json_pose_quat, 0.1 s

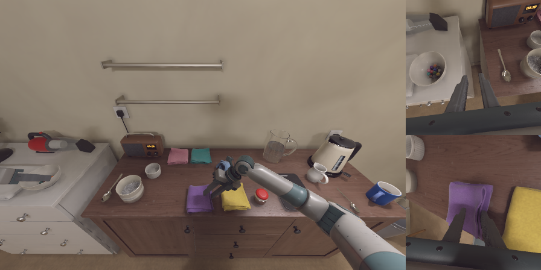R 534 -30 154, 0 56 -83, 0 -83 -56, 36. L 492 659 337, 57 0 -82, 0 -100 0, 26. Base. Head 0 35. Camera 142 2 800, 82 0 -57, 0 -100 0
{"right": {"position": [0.534, -0.030, 0.154], "rotation": [0.291, -0.957, 0.000, 0.000], "gripper": 0.036}, "left": {"position": [0.492, 0.659, 0.337], "rotation": [0.000, 0.954, 0.000, 0.300], "gripper": 0.026}, "base": [0.000, 0.000, 0.000], "head": [0.000, 0.610]}

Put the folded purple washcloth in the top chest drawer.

{"right": {"position": [0.535, -0.047, 0.172], "rotation": [0.250, -0.968, 0.000, 0.000]}, "head": [-0.002, 0.610]}
